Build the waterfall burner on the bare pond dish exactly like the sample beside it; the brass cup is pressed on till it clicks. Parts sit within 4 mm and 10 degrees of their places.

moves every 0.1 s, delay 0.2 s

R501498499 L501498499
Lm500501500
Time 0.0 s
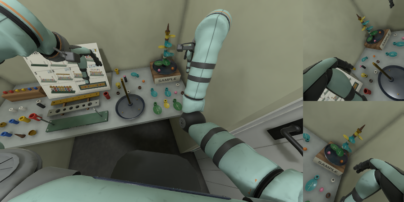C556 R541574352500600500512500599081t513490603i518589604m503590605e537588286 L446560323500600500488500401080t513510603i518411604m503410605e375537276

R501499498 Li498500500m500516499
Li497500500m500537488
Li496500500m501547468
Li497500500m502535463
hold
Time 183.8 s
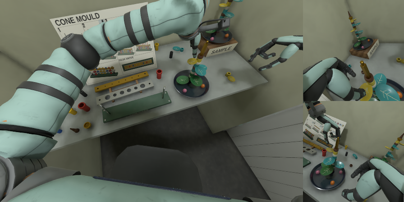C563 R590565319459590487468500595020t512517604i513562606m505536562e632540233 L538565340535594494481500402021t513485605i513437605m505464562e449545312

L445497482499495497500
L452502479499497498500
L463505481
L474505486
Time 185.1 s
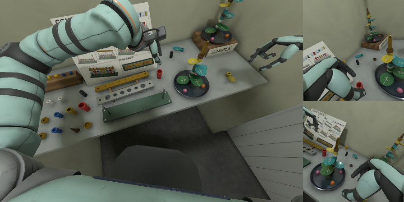C563 R590565319459590487468500595020t512517604i513562606m505536562e632541233 L506565329542591495489500401020t513484605i513437605m505464562e412546306

hold
hold
Re500511504
Re499526509
Re496540515
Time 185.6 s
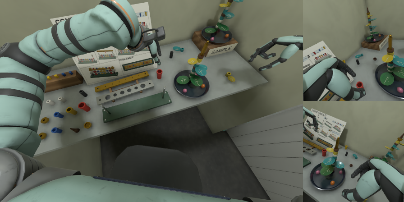C563 R590565319459590487468500595020t512517604i513562606m505536562e632541233 L505565329542591495489500401020t513484605i513437605m505464562e412546306

Re493542517
Re489542520
Re485541523
Re482538525
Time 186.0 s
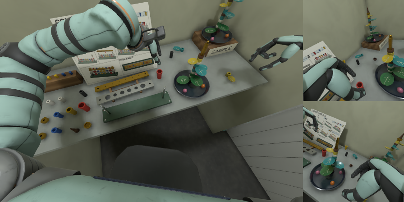C563 R591564319459590487469499595020t512517604i513562606m505536562e630559239 L505564329542591495489500401020t513484605i513437605m505464562e412546306

Re483529522
hold
hold
R498498498500500499500
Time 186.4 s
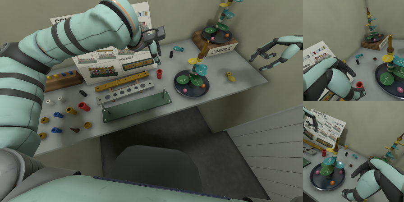C563 R591564319459590487469499595020t512517604i513562606m505536562e624571246 L505564329542591495489500401020t513484605i513437605m505464562e412546306

hold
hold
B502494507
B506483522
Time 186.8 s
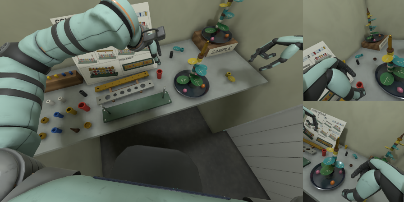C563 R590564319460591487469500595020t512517604i513562606m505536562e624571246 L505564329542591495489500401020t513484605i513437605m505464562e412546306

R502500500 B510470538
B514460551
B518453560
B519450563
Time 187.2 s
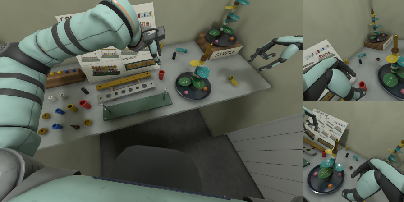C563 R591564319460591487469500595020t512517604i513562606m505536562e627571250 L506564330542590495489500401020t513484605i513437605m505464562e414546305

B518452561
B516458554
B512467543
B507479526
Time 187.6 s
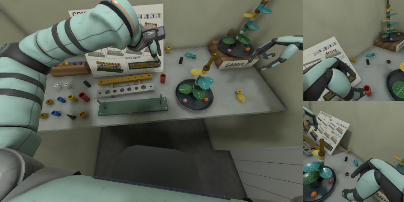C563 R590565319459590487469500595020t512517604i513562606m505536562e624571249 L505565329542591495489500401020t513484605i513437605m505464562e411546305

B502492510
hold
hold
hold
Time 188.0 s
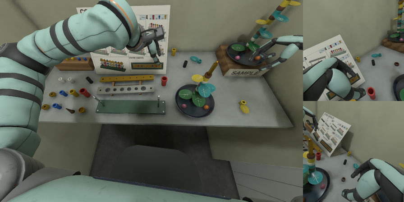C563 R589565319460590487469500595020t512517604i513562606m505536562e623571246 L504565329542591495489500401020t513484605i513437605m505464562e410546305

hold
hold
hold
hold
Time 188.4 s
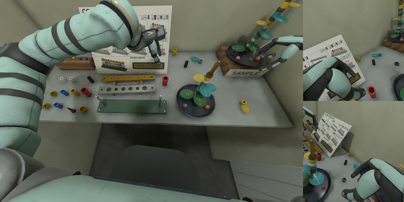C563 R590565319460591487469500595020t512517604i513562606m505536562e624571246 L505565329542591495489500401020t513484605i513437605m505464562e412546306

hold
hold
R498500502500505500500
R497502505499512500500
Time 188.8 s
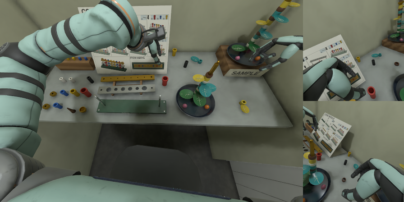C563 R590564319460591487469500595020t512517604i513562606m505536562e624571246 L505564329542591495489500401020t513484605i513437605m505464562e412546306

R494506510499518500500
R492509515499523501500e494510504
R490512521499526500500e492510509
R489514527499528499500e491508514
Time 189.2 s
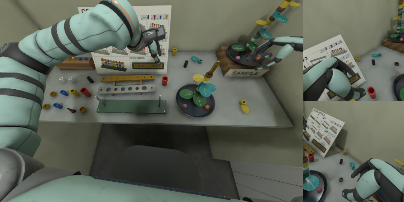C563 R589566322458590493485501599020t512517604i513562606m505536562e624572246 L505564329542591495489500401020t513484605i513437605m505464562e412546306

R489517533499528498500e488506520
R489519537500528496500e483505527
R488520540500528494500e477505533
R487522542499528494500e471505538
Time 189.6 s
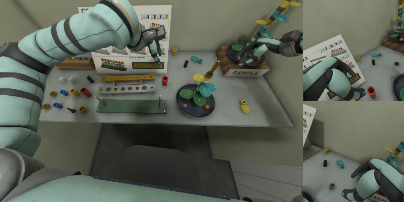C563 R585574337460591509530504595020t512517604i513562606m505536562e618575254 L505564329542591495489500401020t513484605i513437605m505464562e412546306

R485522541499528494500
R484522538499528495500
R485521534499528496500
R484519530499528497500
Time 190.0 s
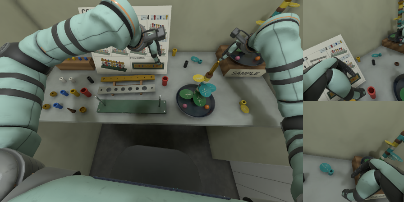C563 R580585355473594521567502574020t512517604i513562606m505536562e605577271 L505565329542591495489500401020t513484605i513437605m505464562e412546306

R484518525500527498500
R485518520501525498500
R488515513501520498500
R492511507501514499500
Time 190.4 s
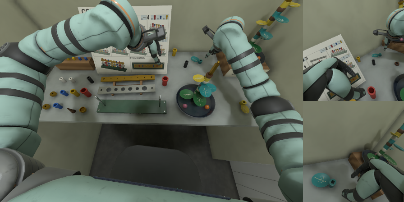C563 R574594369486595527591502541020t512517604i513562606m505536562e587577283 L505565329542591495489500401020t513484605i513437605m505464562e412546306

R496506503501507499500
hold
R499499498500500500500
hold
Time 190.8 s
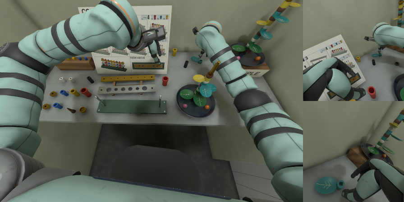C563 R572599372492595530597500525020t512517604i513562606m505536562e581576286 L505565329542591495489500401020t513484605i513437605m505464562e412546306

R500499499
R502505503
R504513506
R505517507500501500500
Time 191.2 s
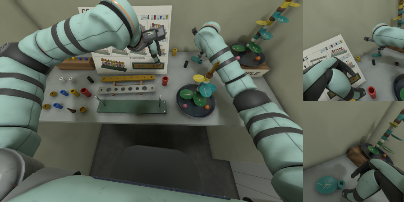C563 R572600373492595530597500525020t512517604i513562606m505536562e580577286 L505565329542591495489500401020t513484605i513437605m505464562e412546306

R504519507
R503516504
R501512501
R500506499
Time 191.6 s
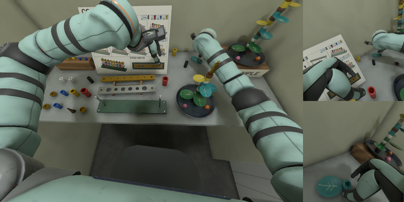C563 R574608376493595530597500524020t512517604i513562606m505536562e579576287 L505565329542591495489500401020t513484605i513437605m505464562e412546306

hold
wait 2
Rt500505500i500494500
hold
Rt500505500i500494500
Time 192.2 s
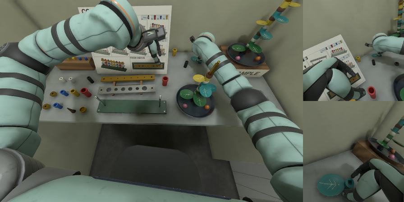C563 R574611377493595530597500524020t512517604i513562606m505536562e578576286 L505565329542591495489500401020t513484605i513437605m505464562e412546306

Rt500504500i500493500
Rt500504500i500494500
Rt500502500i500497499
Rt501504499i501495498
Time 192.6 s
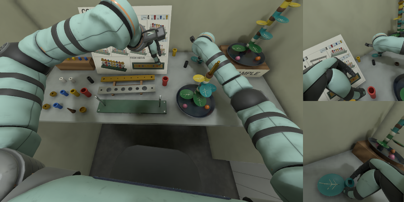C563 R574611377493595530597500524012t513522604i513556606m505536562e578576286 L505565329542591495489500401020t513484605i513437605m505464562e412546306

Rt501508498i502491497m500500498
Rt501511497i502488497m500500497
Ri501489497
Rt501511497m500500497
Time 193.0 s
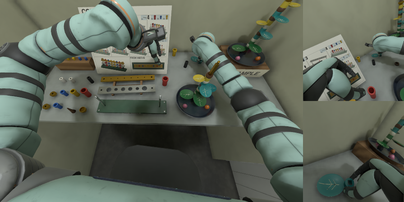C563 R574611377493595530597500524010t513523604i513553605m505537561e578576286 L505565329542591495489500401020t513484605i513437605m505464562e412546306

hold
R499495497500497500500m500500497
R497488496500492500500
R494480493501486501500e518498495
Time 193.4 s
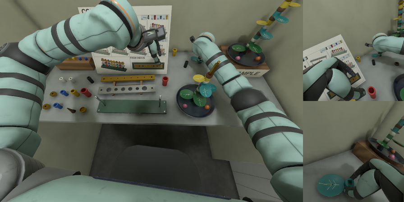C563 R574611377493595530597500524009t513523604i513553605m505537558e578576286 L505565329542591495489500401020t513484605i513437605m505464562e412546306

R490474489501480501500m500500498
R487472486501475501500
R484469484501473502500
R483468482501472502500m500501498
